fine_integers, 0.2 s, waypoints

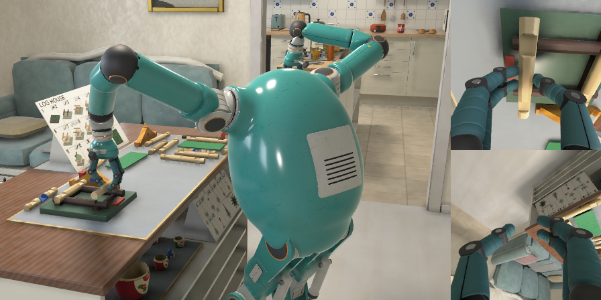R 405 -399 285, 27 -12 -95, 1 99 -12, 32, tips 0 -25 145, 12 24 147, -12 24 147. L 288 477 89, 1 0 -100, 80 60 0, 17, tips 0 17 145, 12 -17 146, -12 -17 146. Base. Camera -1129 1068 669, 77 -57 -30, -60 -80 -1
40457,-39890,28485,-44,28583,-1719,3211,0,-2509,14539,1152,2412,14682,-1151,2412,14682,28782,47699,8878,13994,28026,-14,1716,0,1725,14523,1151,-1692,14647,-1152,-1710,14627,0,0,0

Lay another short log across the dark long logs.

40452,-39808,28524,-43,28585,-1718,3203,0,-2503,14542,1152,2403,14687,-1152,2403,14687,29303,47640,7130,13980,28033,-32,250,0,665,14095,1151,-842,14321,-1151,-984,14370,30,-29,-5
